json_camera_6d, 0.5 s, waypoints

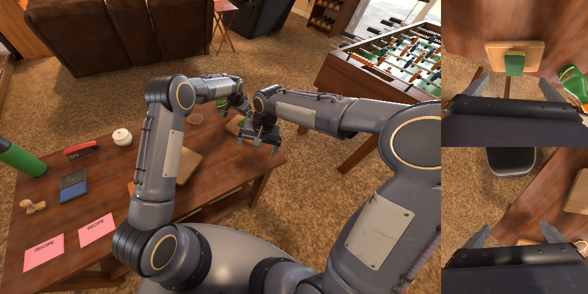R 131 9 652, 0 60 80, -96 -23 17, 110. L 106 -160 868, 29 31 90, -70 -58 42, 110. Camera 766, 0 -59 -80
{"right": {"position": [0.131, 0.009, 0.652], "rotation": [-0.282, 0.771, -0.571, -0.960, -0.226, 0.168], "gripper": 0.110}, "left": {"position": [0.106, -0.160, 0.868], "rotation": [-0.657, 0.753, -0.047, -0.695, -0.580, 0.425], "gripper": 0.110}}

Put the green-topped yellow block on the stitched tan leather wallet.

{"done": true}
